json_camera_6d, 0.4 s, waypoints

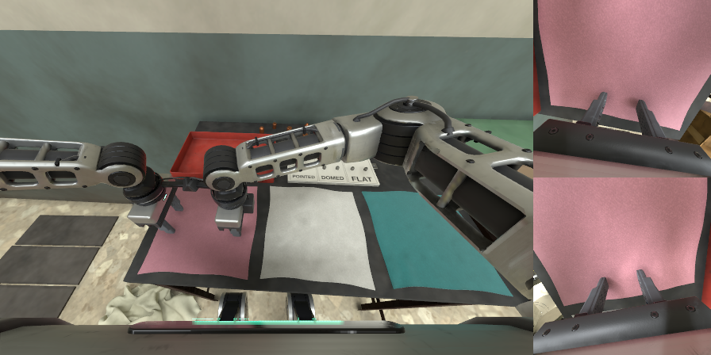R -73 114 461, 0 62 79, 5 -79 62, 51. L -243 107 466, 0 61 79, -4 79 -61, 52. Base. Head 0 52. Camera 451, 0 -61 -79
{"right": {"position": [-0.073, 0.114, 0.461], "rotation": [-0.999, -0.038, 0.029, 0.048, -0.786, 0.617], "gripper": 0.051}, "left": {"position": [-0.243, 0.107, 0.466], "rotation": [0.999, 0.036, -0.023, -0.043, 0.788, -0.614], "gripper": 0.052}, "base": [0.000, 0.000, 0.000], "head": [-0.001, 0.909]}

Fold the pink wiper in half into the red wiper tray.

{"right": {"position": [-0.073, 0.117, 0.466], "rotation": [-0.999, -0.038, 0.029, 0.048, -0.786, 0.616], "gripper": 0.051}, "left": {"position": [-0.243, 0.110, 0.470], "rotation": [0.999, 0.041, -0.029, -0.050, 0.788, -0.614], "gripper": 0.052}, "base": [0.000, 0.000, 0.000], "head": [-0.002, 0.907]}
